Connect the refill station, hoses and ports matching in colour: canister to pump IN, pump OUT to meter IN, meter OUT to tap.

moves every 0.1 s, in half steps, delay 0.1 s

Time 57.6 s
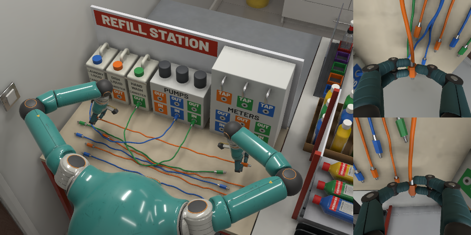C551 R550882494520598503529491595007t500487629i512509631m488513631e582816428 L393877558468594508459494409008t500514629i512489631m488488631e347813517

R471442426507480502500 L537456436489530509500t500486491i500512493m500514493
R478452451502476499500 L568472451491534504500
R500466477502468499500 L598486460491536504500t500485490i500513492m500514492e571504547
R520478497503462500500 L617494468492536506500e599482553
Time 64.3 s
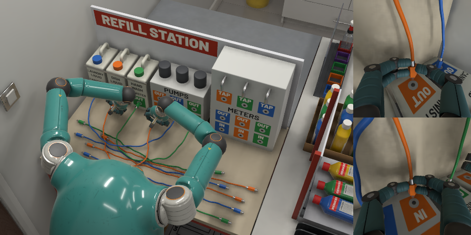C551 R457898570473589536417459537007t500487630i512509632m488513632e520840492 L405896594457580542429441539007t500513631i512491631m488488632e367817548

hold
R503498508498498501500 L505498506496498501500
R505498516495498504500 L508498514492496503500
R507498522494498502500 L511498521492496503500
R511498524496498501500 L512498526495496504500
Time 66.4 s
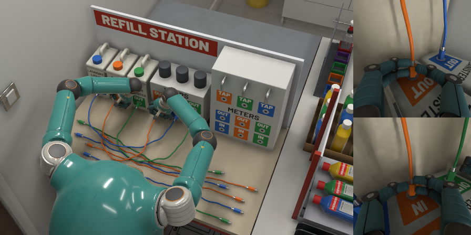C551 R460897579470590531417459537007t500486630i512509632m488512632e511839495 L409895602453581536430441540007t500513631i512491631m488488632e377820549

R515500523 L511498521
R518500527 L514498525
R519500528 L515498526
hold
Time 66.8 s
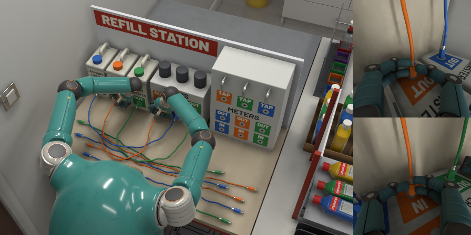C551 R460897579470590530417460537007t500486630i512509632m488512632e510839496 L410895603453581536430441540007t500513631i512491631m488488632e378821549

hold
R517502515 L508498514
R514502505 L504498505
R511502501 L502498503
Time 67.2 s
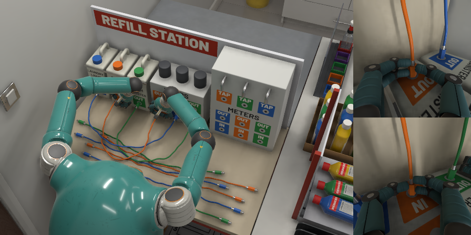C551 R460897579470590531417459537007t500487630i512509632m488512632e512839495 L410895603454581536430441540007t500513631i512491631m488488632e377820549

L504498502
hold
hold
R510502500 L503498500
R508502497 Lm500526482
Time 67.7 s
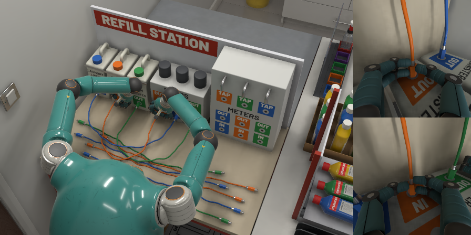C551 R461897579470590531417459537006t500487630i512509632m488513632e513839495 L410895603454581537430441540006t500513631i512491631m488488632e376820549

Rt500520484i500483488m500482487 Lt500479483i500516489m500518488
R509502498t500504495i500500496m500497495 Lt500495494i500500496m500502495
Rt500491500i500512499m500508498 L503498500t500508498i500488499m500491498
Rt500489499i500514498m500510498 Lt500511499i500487499m500489499
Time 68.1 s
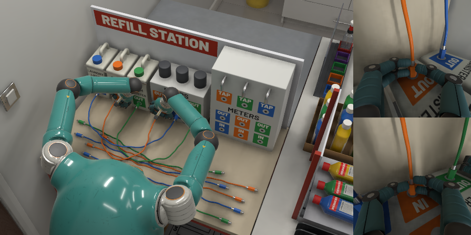C551 R461897579470590531417459537008t500487629i512511631m488514632e513839495 L409895603454581537430442540008t500514630i512489631m488487631e376820549

Rt500487501i500513499m500510499 Lt500512500i500487500m500488500
Rt500493501i500507500m500505500 Lt500506501i500494501m500494501
Ri500501501 Lt500501500m500498500
Rt500498500m500499500 Li500501500
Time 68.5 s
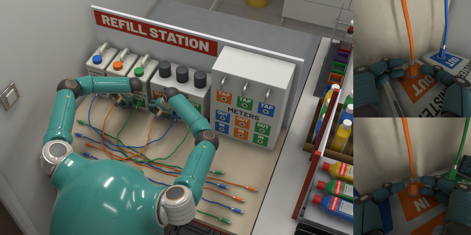C551 R461897579470590531417460538031t500476630i512524630m488523630e513839495 L410895603454581537430442540031t500525629i512476630m488477630e376820549

R503498498 L502498499i500501500m500501500
R504494495 L504492495
R505484486 L505484484
R501474474t500501500 L505476471
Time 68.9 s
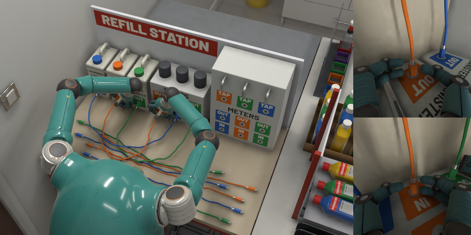C551 R462896578471590531417460538031t500475629i512523631m488523630e515839494 L410894602454581537430442540029t500524629i512477630m488477630e376819549

R496468458 L500470454
R488466439t500502500 L496468435
R484466429e549482478 L490470424e468470494
R482470431e541482481 L486474425e470472493
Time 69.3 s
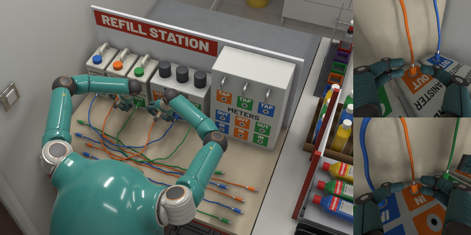C551 R460889568471590532417460538029t500476629i512523631m488523630e525836490 L410888591454581537430442540029t500524629i512477630m488477630e370813548

R483478442e529488485 L485482438e475480494
R488488459 L490490457
R494492479 L496492478
R497498492
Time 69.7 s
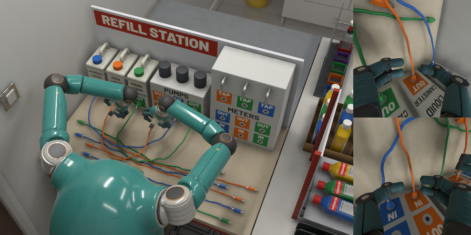C551 R458885557471590532417460538029t500476629i512523631m488523630e530834488 L407884579454581537430441540029t500524629i512477630m488477630e366810547

L499500498
L500500500
R500498500
B499498500
B497493500
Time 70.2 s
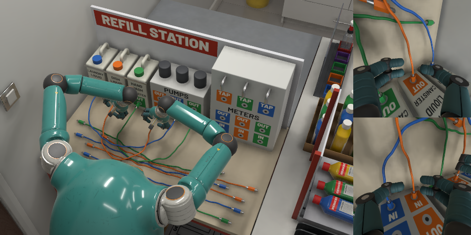C551 R457885556471590532417460538029t500476629i512523631m488523630e530834488 L407884578454581537430441540029t500524629i512477630m488477630e366810547

B494486499
B491479499
B488473499
B486469499
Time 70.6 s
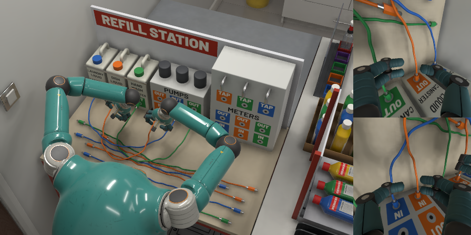C551 R463885551471590532417460538029t500476629i512523631m488523630e536834481 L413884573454581537430442541029t500524629i512477630m488477630e372810540

B485467499
B485467499
B486469499
B487472499
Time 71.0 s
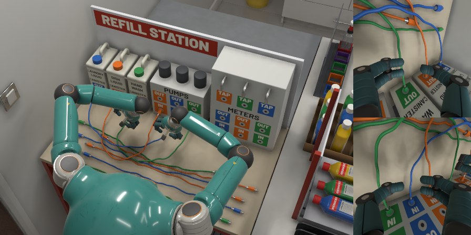C551 R474885539471590532417460538029t500476629i512523631m488523630e547834469 L424884561454581537430441541029t500524629i512477630m488477630e383810529

B489476499
B492482499
B495489500
hold
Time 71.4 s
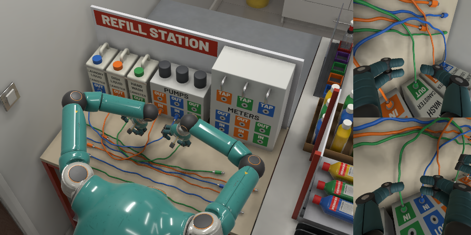C551 R481884531471590532417459538029t500476629i512523631m488523630e553834462 L431884553454581537430441541029t500524629i512477630m488477630e390810522

hold
hold
hold
hold
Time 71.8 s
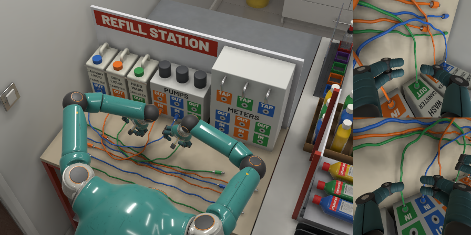C551 R481885531471590532417460538029t500476629i512523631m488523630e553834462 L431884553454581537430441541029t500524629i512477630m488477630e389810522

hold
hold
R500500500
R505500496499504498500 L493500500502496499500
R511502489497510500500 L486500501504488495500
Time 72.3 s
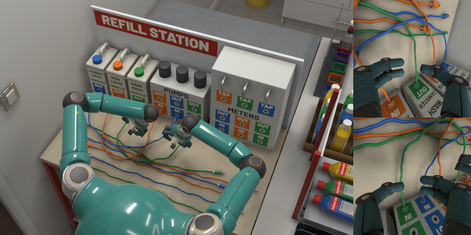C551 R481885530472590532417460539029t500476629i512523631m488523630e553834462 L431884553454581537429441540029t500524629i512477630m488477630e389810522

R520502480496520498500 L471502502506480491500
R530504470495528496500 L460504503506472488500
R536504462492536496500 L448504504508462484500
R544506459489542496500 L442504504511458481500
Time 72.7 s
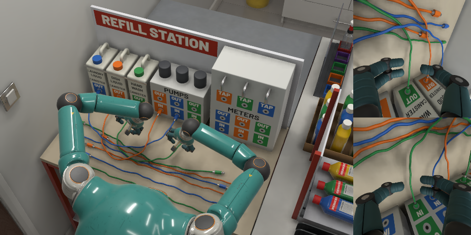C551 R488885524480592533426464557029t500476629i512523631m488522630e558833459 L422885554454583531418447521029t500524629i512477630m488477630e381811520

R547506456488544494500 L440504503511456481500
R548506454488544494500 L439502506511456481500
R548506454488546494500 L436504506511456481500
R546506455489546496500 L438504505511456481500
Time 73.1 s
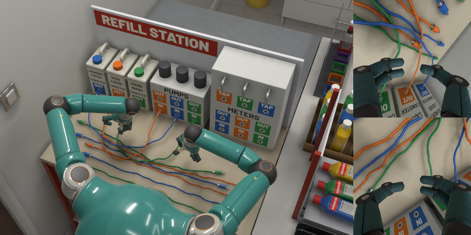C551 R498887514495595530448472581029t500476629i512523631m488522630e563833455 L409886555457587523410459488029t500524629i512477630m488477630e369810516

R547504456491544494500e519490485 L438504505511456481500
R547504456490544493500e517488487 L438504505511456481500e449488469
R547506456488544494500 L437504503510456480500e452484466
R547506456488546494500 L438504505513456480500
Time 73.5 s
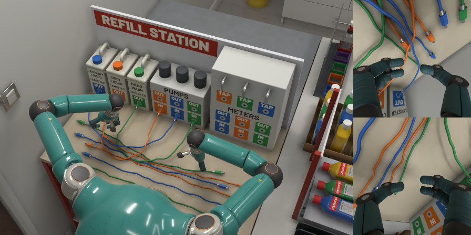C551 R509888504508597522477480595029t500476629i512523631m488522630e567831451 L396886556464592517414474456029t500524629i512477630m488477630e358808509

R547506456488546494500 L438506505511456481500
R547506456489544496500 L438504505511456481500
R547506456489544496500 L438504505511456481500
R547508456488544494500 L438504502511456481500
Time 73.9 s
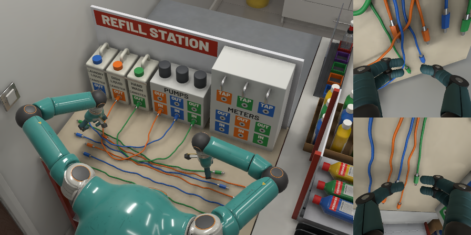C551 R519889494517598510509489599029t500476629i512523631m488522630e571831447 L383888557472595514432490428029t500524629i512477630m488477630e348807501

R545510460490542493500 L441508502511458481500
R540514464491538494500 L444512503509462483500
R531520471493530498500 L457516503507470487500
R523522480496520498500 L471520502506478491500
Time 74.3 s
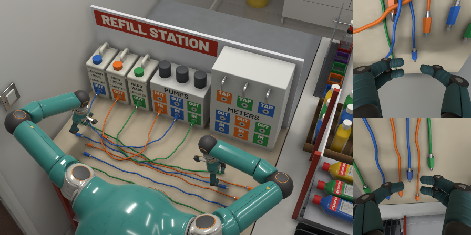C551 R528892486522598498536494593029t500476629i512523631m488522630e574833442 L372890557480597514454503411029t500524629i512477630m488477630e342805494

R513520490498510497500 L483520501504488495500
R505514496499504498500 L493516500
R500508500 L497510500
hold
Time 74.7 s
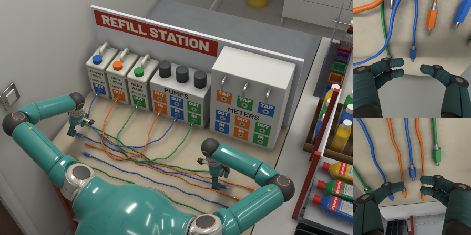C551 R530895485522597496541495591029t500476629i512523631m488522630e575834441 L369894557482597514459506409029t500524629i512477630m488477630e341806494

hold
hold
R498510501500498500500t500501499i500499499m500499500 L502512499500498500500t500499500i500501500m500501500
R500524503t500505498i500495498m500496499 L504524499t500495498i500505499m500505499
R498536504500496500500t500502499i500498499m500499499 L504538499500498500500t500498499i500502499m500502499
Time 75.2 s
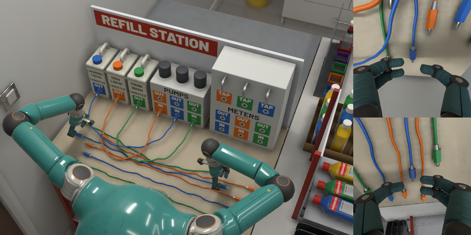C551 R530896485523597496540495591028t500477629i512522631m488522630e574835441 L369894557482597514460506409029t500524629i512477630m488478630e341806494

R496542505500494500500t500505498i500495498m500496498 L507544500500498500500t500493497i500506498m500505498
R496540505t500498501i500501501m500501501 L504542499500498500500t500501502i500499501m500499501
R500532503e497510502 L503532500500498500500t500502502
R500520500t500497502 L500522500
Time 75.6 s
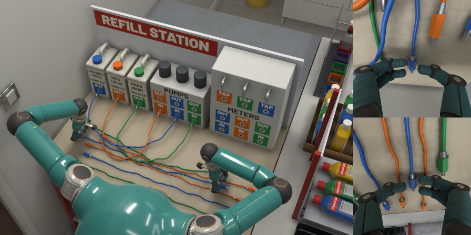C551 R529904486523597496538495592021t500481628i512519629m488519629e573839442 L371903557481597514461505408020t500519628i512482629m488481629e343809497

R500512500t500503501i500497501m500497501 L500514500t500497500i500504500m500504500
R500508500t500505500i500495500m500495500 L500506500t500495500i500505500m500505500
R500506500t500505500i500495500 L500504500t500495500i500505500m500505500
Rt500504501i500495500m500495500 Lt500496500i500505500m500505500
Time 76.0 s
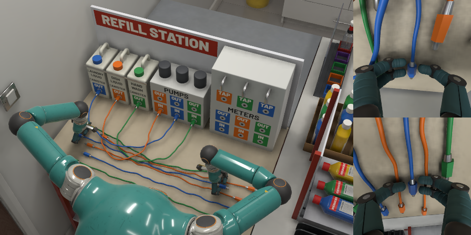C551 R529907486523597496538495592019t500481629i512517631m488518631e573840442 L371906557481597513462505408017t500518629i512483630m488483630e344811498

Rt500503501i500495500m500495500 Li500505500m500505500
Ri500495500m500495500 Lt500497500i500505500m500505500
Rt500503500i500495500m500495500 Lt500502500i500504501m500499500
Rt500499500i500495500m500500499 Lt500500499i500500501m500501499
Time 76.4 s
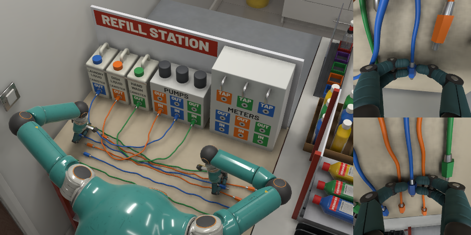C551 R529907486522597496538495592012t500484629i512513631m488513631e573840442 L371907557481597514462505408011t500516630i512488630m488487631e344811498

Ri500495500m500501500 Lt500490494i500507496m500509495
Rt500501500i500499500m500499499 Lt500479486i500515490m500517490
Rt500511494i500492495m500490495 Lt500474480i500520485m500522485
Rt500521487i500485490m500482490 Li500521486m500523485
